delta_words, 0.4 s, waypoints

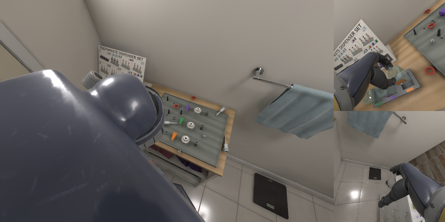R 513 430 -177, 0 100 0, 80 0 60, 96, tips 15 -12 123, 21 106 124, 4 106 125, -13 107 122, -28 104 102. L -262 568 528, 0 100 1, -45 0 -89, 31, tips 15 -23 124, 24 -69 125, 7 -69 125, -10 -42 56, -22 -42 51. Base. Head 58 53. Camera 720, 0 80 59, 100 0 0

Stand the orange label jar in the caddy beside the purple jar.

R right 0 tipaway 0 L left 7 down 6 near 15 tipaway 0 close 14t502485496i499509498m500508497r500500500l501501501 B500500500 E500500
